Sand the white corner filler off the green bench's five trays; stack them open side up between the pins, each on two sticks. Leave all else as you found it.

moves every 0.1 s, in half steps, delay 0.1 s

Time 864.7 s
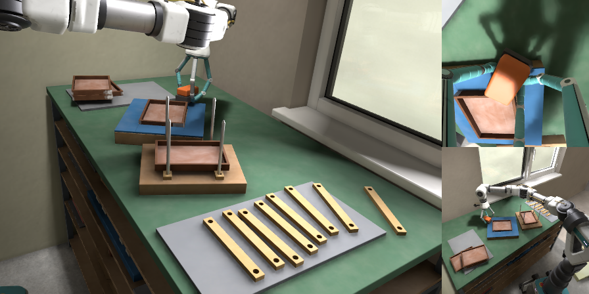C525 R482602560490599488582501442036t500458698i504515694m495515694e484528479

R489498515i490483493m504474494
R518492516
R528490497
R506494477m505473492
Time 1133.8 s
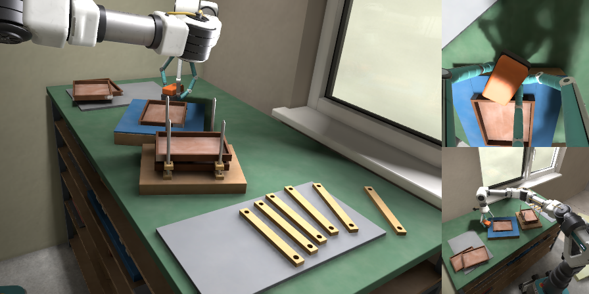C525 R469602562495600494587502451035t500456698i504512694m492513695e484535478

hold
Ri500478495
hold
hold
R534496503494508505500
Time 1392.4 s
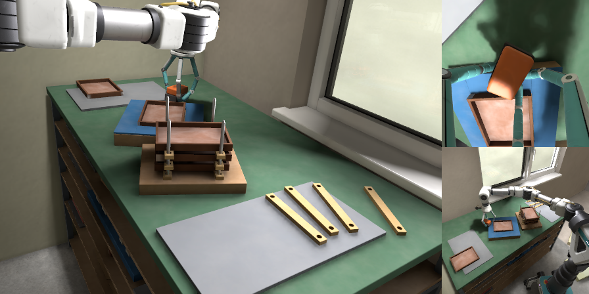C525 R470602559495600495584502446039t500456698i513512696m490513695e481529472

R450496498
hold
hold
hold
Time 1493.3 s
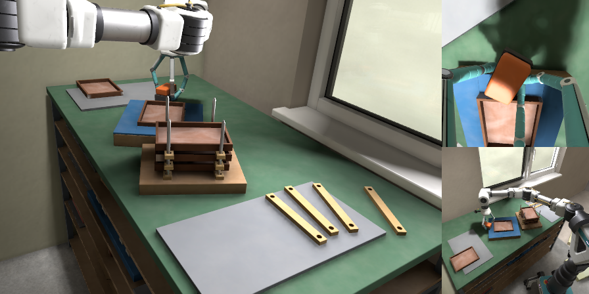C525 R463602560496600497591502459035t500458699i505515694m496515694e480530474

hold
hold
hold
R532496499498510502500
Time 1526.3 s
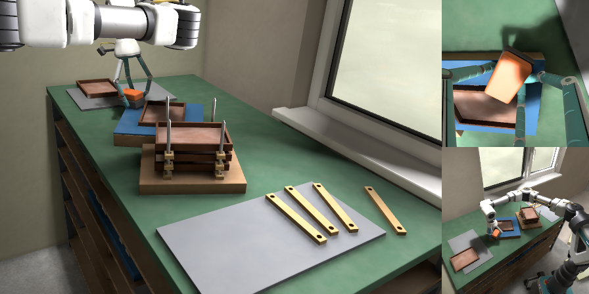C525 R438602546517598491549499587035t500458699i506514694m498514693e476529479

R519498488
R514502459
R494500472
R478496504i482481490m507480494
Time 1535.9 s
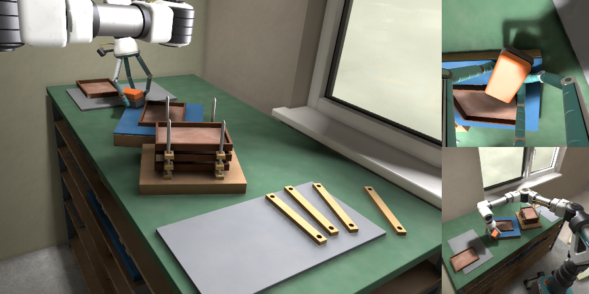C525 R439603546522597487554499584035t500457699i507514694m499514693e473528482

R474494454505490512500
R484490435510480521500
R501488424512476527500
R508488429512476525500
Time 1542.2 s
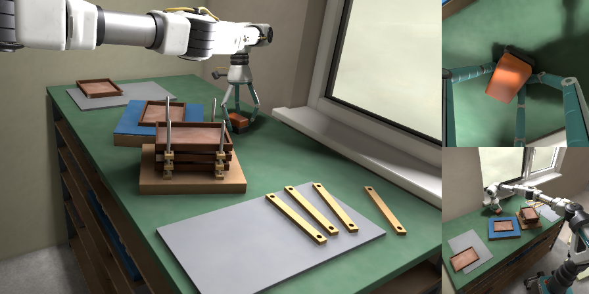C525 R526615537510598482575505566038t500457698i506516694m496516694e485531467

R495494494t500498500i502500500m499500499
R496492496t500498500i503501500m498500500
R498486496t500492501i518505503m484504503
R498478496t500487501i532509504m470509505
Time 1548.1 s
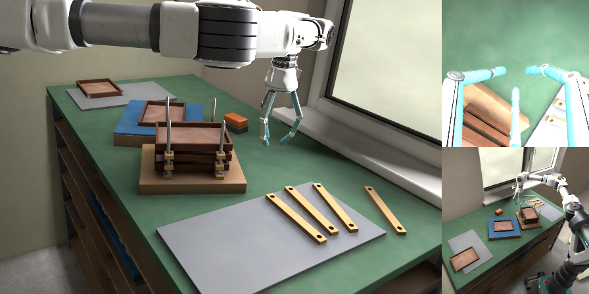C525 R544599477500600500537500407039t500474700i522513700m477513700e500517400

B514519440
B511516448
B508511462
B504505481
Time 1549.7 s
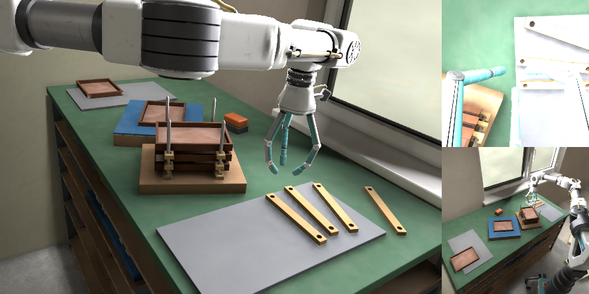C525 R546599442500600500497500400039t500474700i522513700m477513700e487516375

R500500450500550500500
R500498450500550500500
R500498450500550500500
R500500450500550500500e488498475
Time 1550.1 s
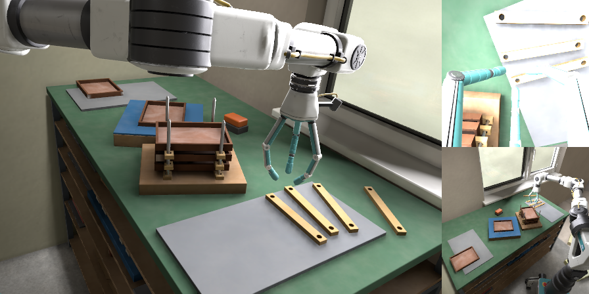C525 R547599434500600500469500405039t500474700i522513700m477513700e485514370

R500500450500550500500
R498500450500550500500
R498500452500550500500
R498500452500550500500
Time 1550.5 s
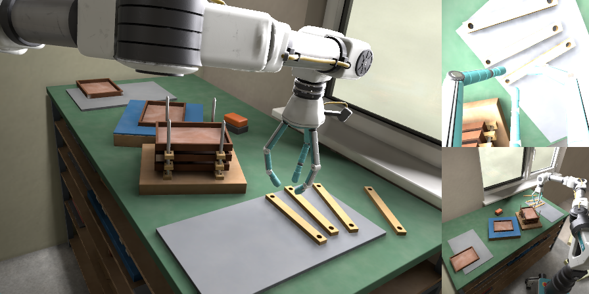C525 R547600426500600500443500418039t500474700i522513700m477513700e482512365

R500500452500550500500
R500498452500548500500
R500498454500546500500
R499498462500536500500e493506487
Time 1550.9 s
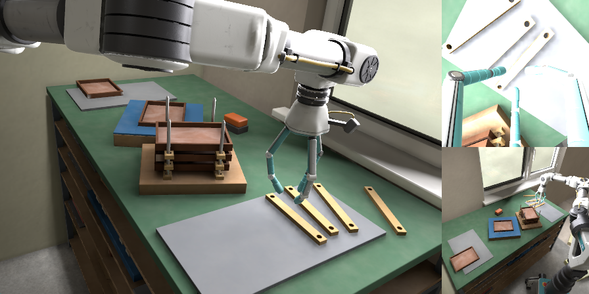C525 R547600418500600500422500437039t500474700i522513700m477513700e480510360

R499500472500528498500e495508490
Re500508498
R497498492500508500500
hold
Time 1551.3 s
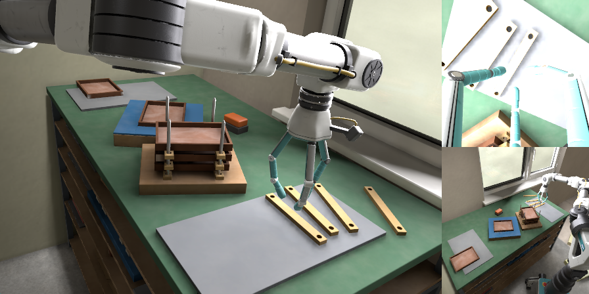C525 R548600414500600500414500450039t500474700i522513700m477513700e478510357

hold
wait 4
R500498500
hold
hold
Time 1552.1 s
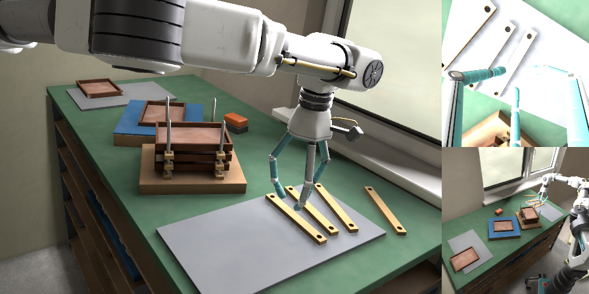C525 R548600413500600500413500450039t500474700i522513700m477513700e478510357

hold
hold
R498512502
R498528504
R499544506
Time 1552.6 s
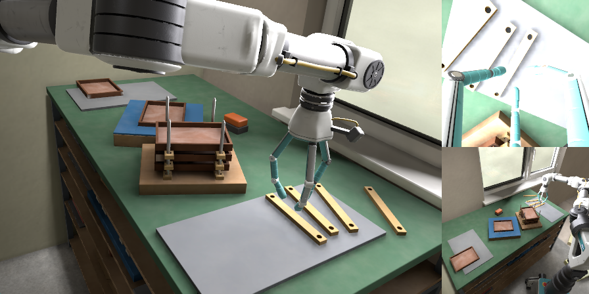C525 R548601413500600500413500450039t500474700i522513700m477513700e478510358

R498550504500498498500
R498546502
R498534500
R498520500500500500500
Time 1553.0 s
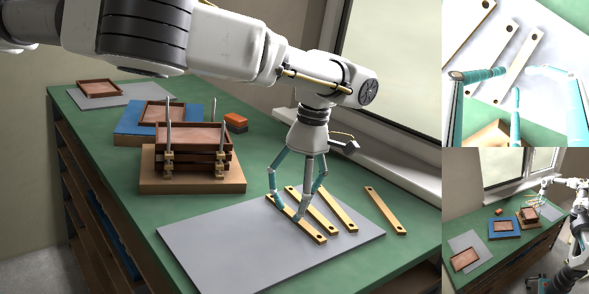C525 R548609414500600500414500450039t500474700i522513700m477513700e480511360

hold
hold
hold
hold
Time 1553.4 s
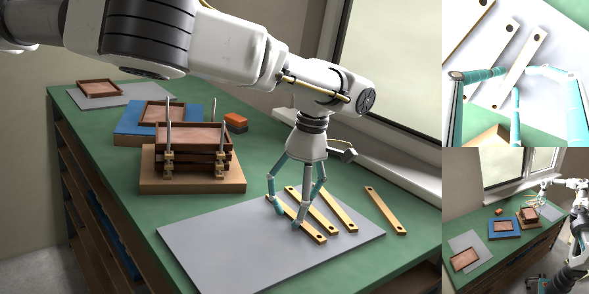C525 R548612414500600500414500450039t500474700i522513700m477513700e480512360

Rt500506500i495497500m505497500
Rt500512500i490494500m510494500
Rt500504499i496498499m504497499
Rt500507497i492495497m509495497
Rt500507497m507495497
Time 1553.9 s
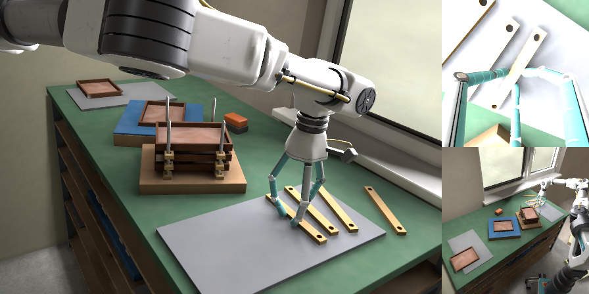C525 R548612414500600500414500450027t500480700i516510699m483510699e480512360

Rt500508498i494494498m506495498
Rt500508498i498494499m501495499
Rt500507498m501494499
Ri499494499
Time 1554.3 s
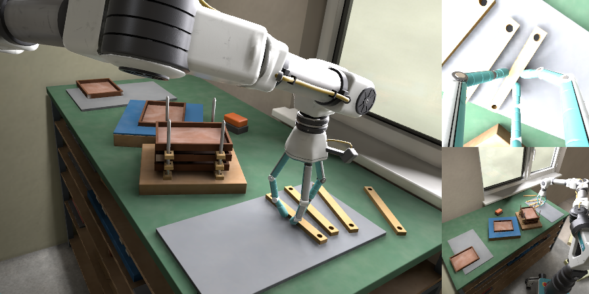C525 R548612414500600500414500450021t500481699i513509698m487510698e480512360

hold
R496492500
R496476500i499494499m500494499
R494454501
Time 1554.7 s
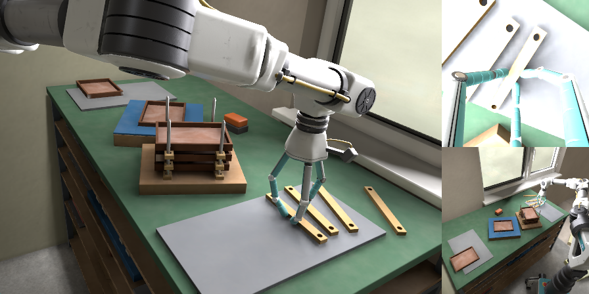C525 R548611414500600500414500450021t500480699i513509698m487509698e480512360

R487424511500504500500e495494494
R478398522500508500500t500508498i500494499m499494499e495490494
R467380537500514500500e496486496
R462372546500516500500e500484504
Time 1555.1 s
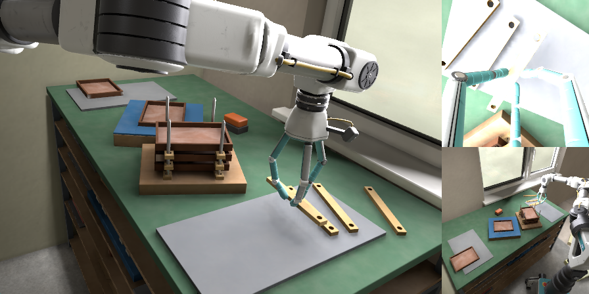C525 R546599417500600500412500452022t500480699i513509698m486508698e479510359

R456370552500518500500e503484510
R455370554500518500500e507488515
R449376563500520500500
R442388571500520500500
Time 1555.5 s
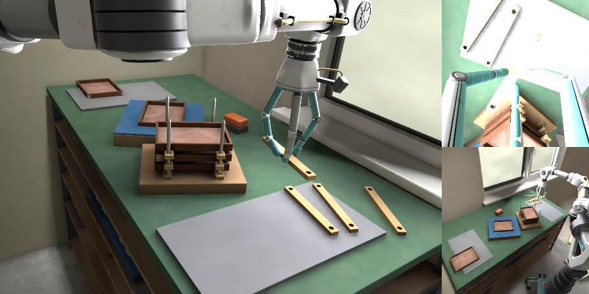C525 R540578425501600500408501461022t500480699i513509698m486508698e478507358

R429416587500520502500
R421442600500520502500
R413468608500520502500
R412486612500518500500e534530561
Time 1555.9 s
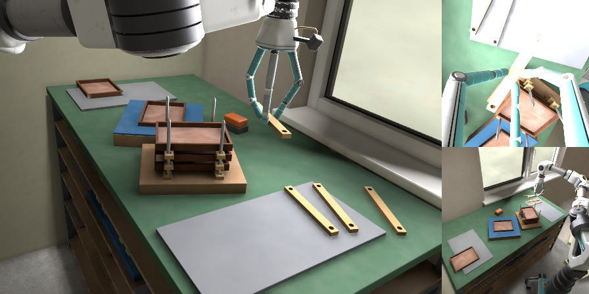C525 R529565440501600500404501472022t500480699i513509698m486508698e481506363

R413494608500518500500e534532567
R419496602500516500500
R433496582500514502500
R449498559
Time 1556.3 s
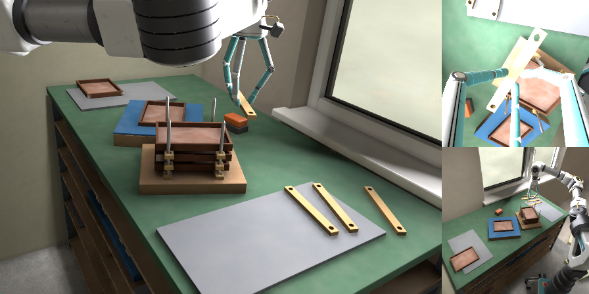C525 R515564457501600500402501482022t500480699i513509698m486508698e486510374

R469498535
hold
R492496503502502500500
R496498498
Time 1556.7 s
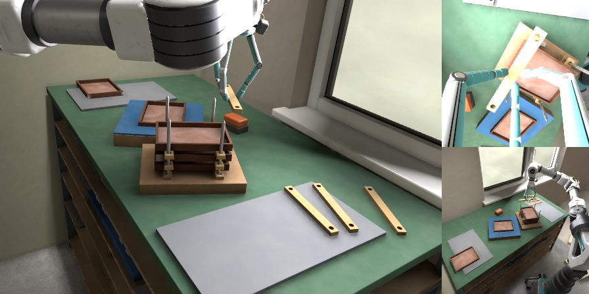C525 R511564464500600500401500485022t500480699i513509698m486508698e489513380

hold
R496498498500500500500
R488500499
R473508494500498500500
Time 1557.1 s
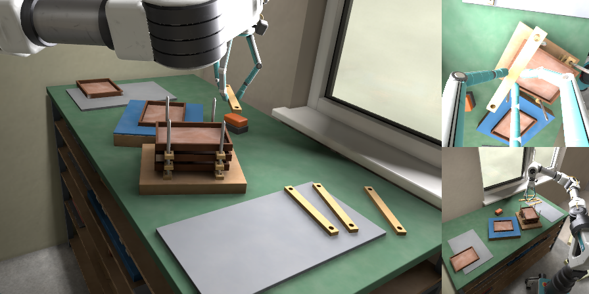C525 R510564464500600500401500485022t500480699i513509698m486508698e489513379

R463518493500496500500
R459526492
R467530493
R480530496500498500500
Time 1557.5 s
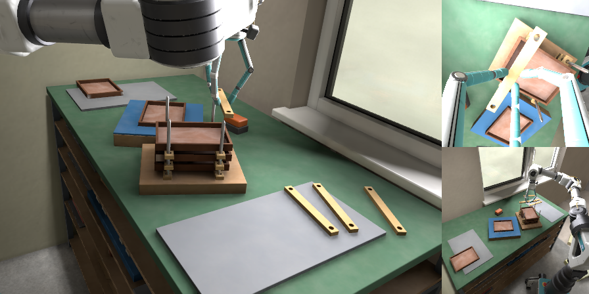C525 R505568463500600500401500484022t500480699i513509698m486508698e488512377

R490528497
R496526498
R498520498
hold
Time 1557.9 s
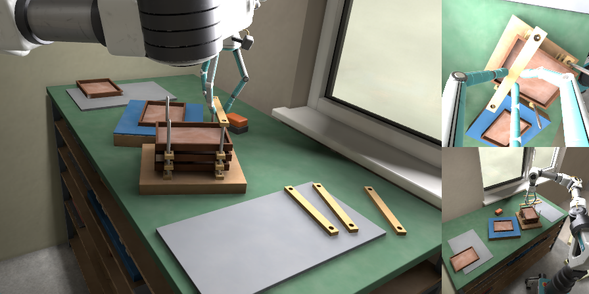C525 R504573463500600500401500483022t500480699i513509698m486508698e487511376

hold
hold
hold
R496514498
R496532498
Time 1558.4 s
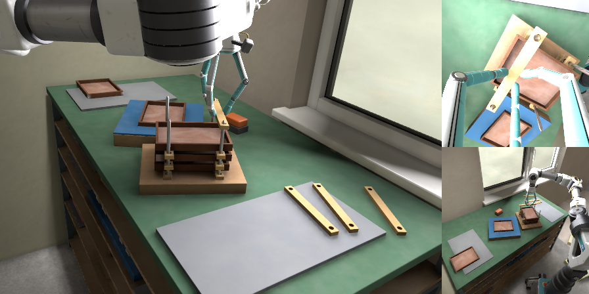C525 R504574463500600500401500483022t500480699i513509698m486508698e487511375

R498548498
R498554498
R498546498
R496534498
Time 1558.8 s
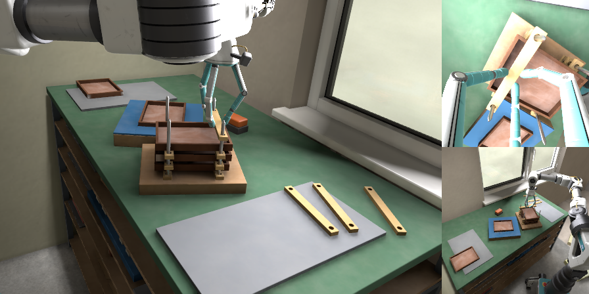C525 R504582462500600500401500483022t500480699i513509698m486508698e487511375

R496518498
R498508498
R498500500
hold
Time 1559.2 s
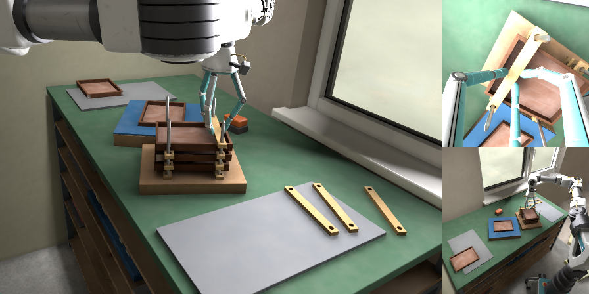C525 R504586462500600500401500483022t500480699i513509698m486508698e487510375

hold
Rt500505499i500497500m500498500
Rt500501500i499500500m500500501
Rt500499500i501500500m499500500
Rt500498500i502500500m498500500
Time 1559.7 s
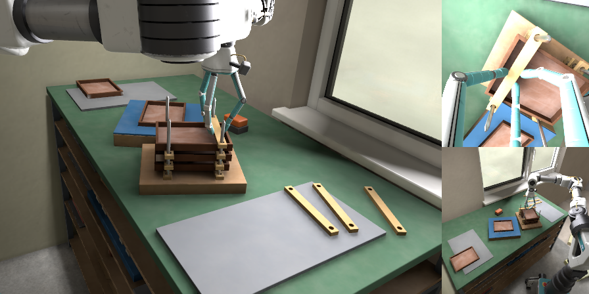C525 R504586462500600500401500483023t500479699i513510698m486509699e487510375

Rt500498500i503501500m497501500
Rt500497500i503501500m497501500
Ri503501500m497501500
Ri504502500m496502500
Ri504502501
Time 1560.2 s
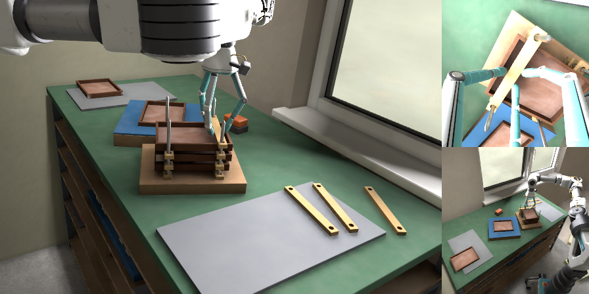C525 R504586463500600500401500483030t500475699i516511698m483510698e487510375

Ri504501501m497502501
hold
hold
R498480498t500499500i502501500m498501500
R498458498
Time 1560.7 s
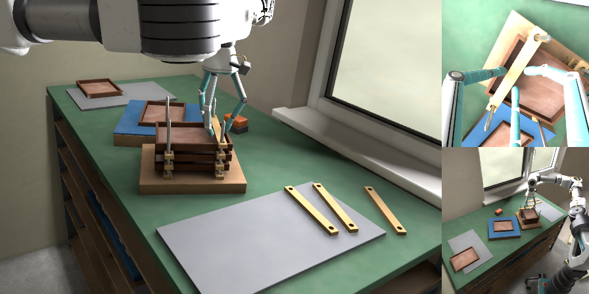C525 R504586463500600500401500483037t500475699i521512699m479513699e487510375

R498424498t500499500e503508506
R502402496
R522396482500498500500
R547408462500494500500
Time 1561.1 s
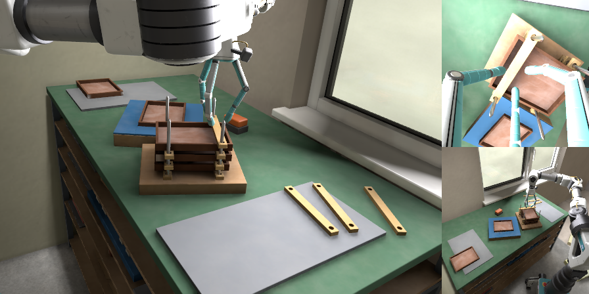C525 R504576462500600500401500483040t500474700i523513699m477513699e487511375

R575440441500492500500
R594476429500490500500
R601512423498488498500
R601538423498488498500
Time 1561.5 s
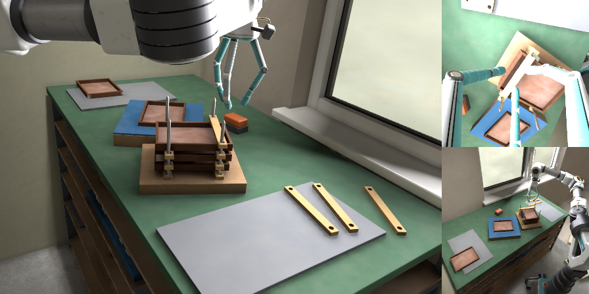C525 R514565455500600500402500479040t500474700i523513699m477513699e485509372

R598556427500488498500e490496479
R592570429500488498500e495504486
R588578434500488498500e497510492
R586582434500488498500
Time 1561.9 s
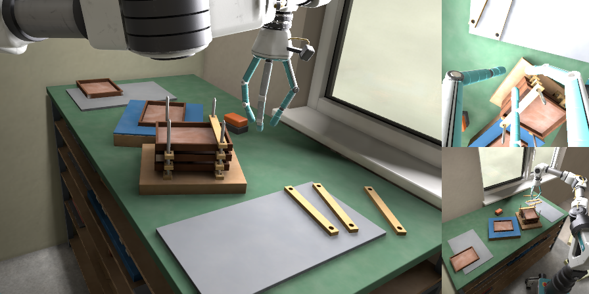C525 R531573443500600500404500472040t500474700i523513699m477513699e483508367

R585584436500488498500
R583584436500488498500
R579580439500490498500
R573574443500490498500
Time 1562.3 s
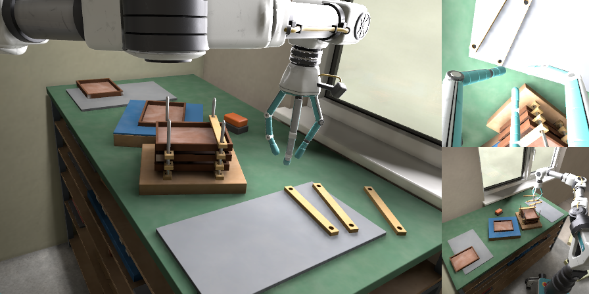C525 R546588432499600500406499466040t500474700i523513699m477513699e484509368

R558558455500492498500
R541540468
R522522480
R509508489500498498500
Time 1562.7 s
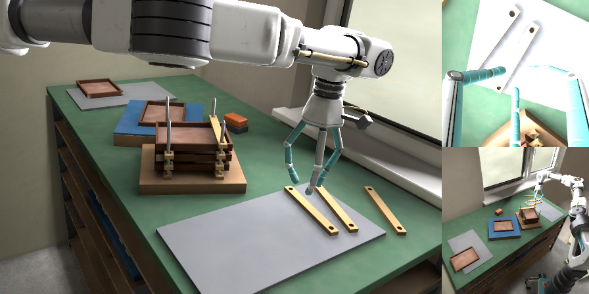C525 R557599425499600500408499461040t500474700i523513699m477513699e485512371

hold
hold
hold
R496512498
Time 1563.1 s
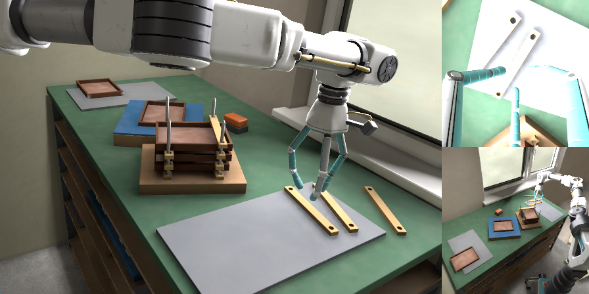C525 R559600423500600499408500460040t500474700i523513699m477513699e486512371

R496528498
R494544497
R496550498502500500500
R496546498
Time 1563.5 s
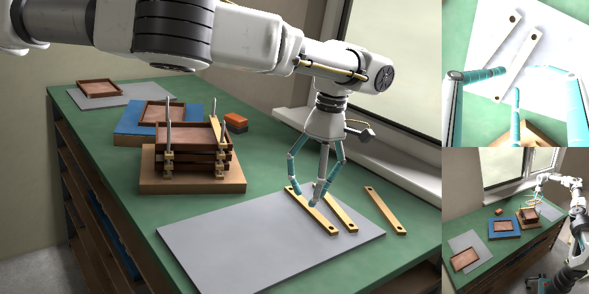C525 R558605423500600499408500460040t500474700i523513699m477513699e486513372

R498534498
R496520498
R496508498
hold
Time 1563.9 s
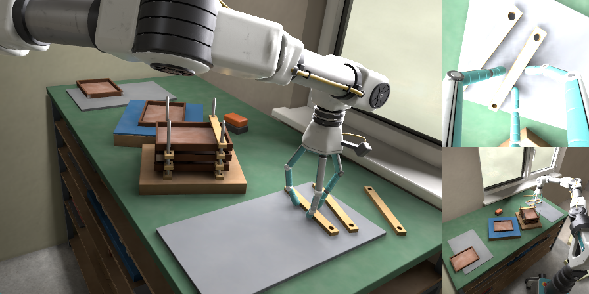C525 R558612423500600500408500460040t500474700i523513699m477513699e486514373

hold
Rt500503500i498499500m502499500
Rt500508500i493496500m507496500
Rt500512500i490494500m510494500
Rt500502500i498499500m502499500
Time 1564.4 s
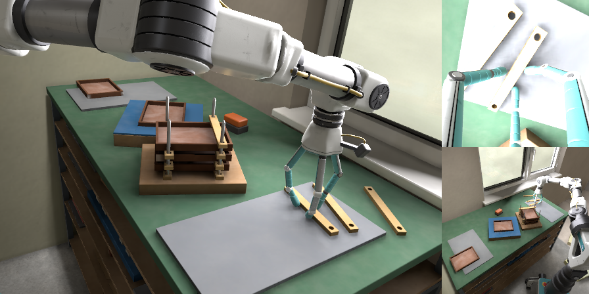C525 R558612423500600500408500460034t500477700i520512699m479512699e486514373

Rt500505498i495496498m505496498
Rt500506497i495495497m505495497
Rt500509498i493494498m507494498
Ri495494499m505494499
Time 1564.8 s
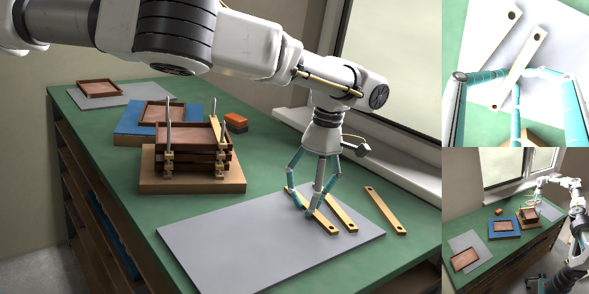C525 R558612423500600500408500460024t500481699i515510699m485510699e486514373

Rt500508498i497494499m503494499
Ri499494499m501494499
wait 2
R496476498i500494499m500494499
R494454501e500504498
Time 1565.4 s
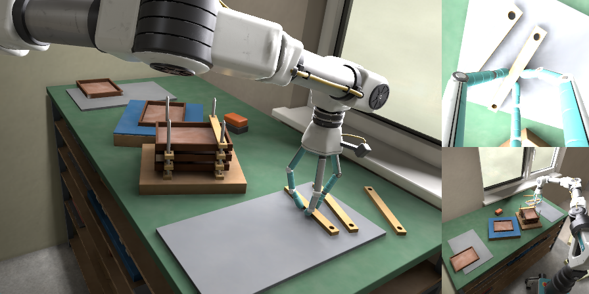C525 R558612423500600500408500460021t500480700i513509699m487509699e486514373

R482424506500502500500
R467402513500504500500
R450386521500508500500i501494499m499494499
R438378526500510500500
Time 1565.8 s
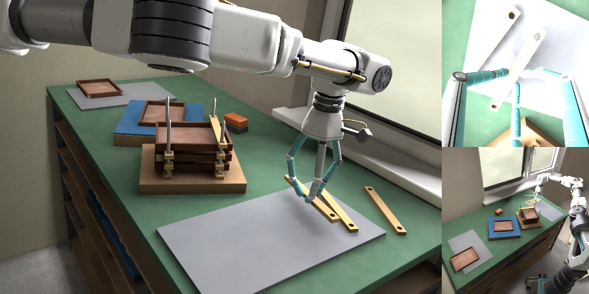C525 R556602424500600500408500461021t500480700i513509699m487509699e485512370

R430374528500510500500e488480479
R428376531500510500500e490486483
R423380533500510502500
R415388538500510502500
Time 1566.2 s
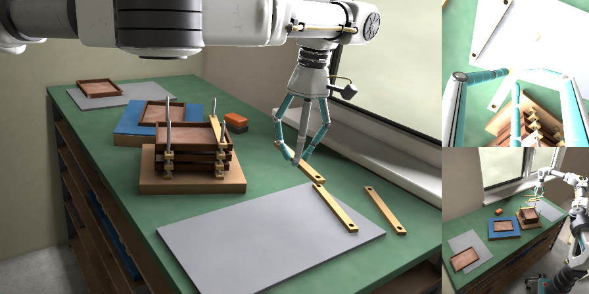C525 R546582429501600500406501466021t500480700i513509698m487509698e482507364

R401408543498510502500
R388430550498510500500
R378458555500510500500e498498498
R371478558500510502500e500504498
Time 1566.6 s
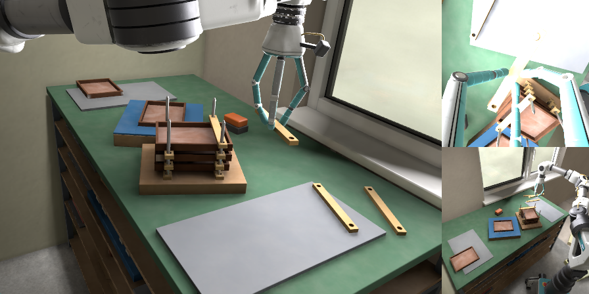C525 R531567436501600500404501472021t500480700i513508698m487509698e480504362

R369492558500510502500e502506502
R367496560500510502500e507506509
R367498560500510502500e512508519
R367498560500510502500e516512527
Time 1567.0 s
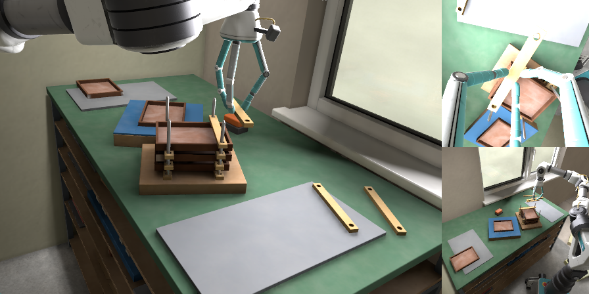C525 R510564446501600500403501478021t500480700i513508698m487509698e480505362

R374498555500510502500e521518536
R382498551500510502500
R405496541
R428498531500506502500
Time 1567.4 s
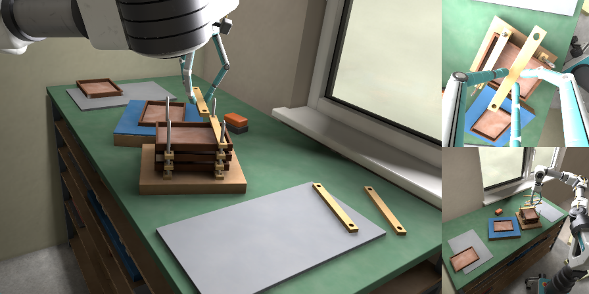C525 R490564455501600500401501483021t500480700i513508698m487509698e484507368

R457498518
hold
hold
R496496498
